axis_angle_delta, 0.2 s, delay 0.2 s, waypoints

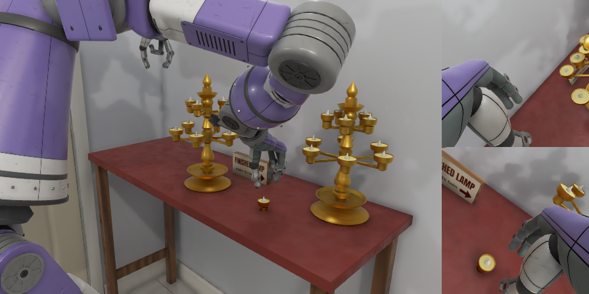R 372 -317 99, 5 -1 -100, 96 -28 5, 41, tips 15 18 124, 24 75 125, 6 75 125, -10 41 66. L 506 131 353, 1 0 -100, -83 56 0, 43, tips 15 -18 124, 24 -76 126, 7 -75 125, -10 -40 66. Base. Camera -406 -649 431, 82 49 -29, 51 -86 1

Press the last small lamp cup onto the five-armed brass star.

right position: 2.2 1.2 -3.6; rotation: -0.67 0.17 0.72 0.1; gripper: 4.5; thumb: 0.0 -0.2 0.0; index: 0.0 0.2 0.0; middle: 0.0 0.2 0.0; ring: 0.0 0.0 0.0
left position: 0.0 0.0 0.0; gripper: 4.3; thumb: 0.0 0.0 0.0; index: 0.0 0.0 0.0; middle: -0.1 0.0 0.0; ring: 0.0 0.0 -0.1
base: 0.0 0.0 0.0
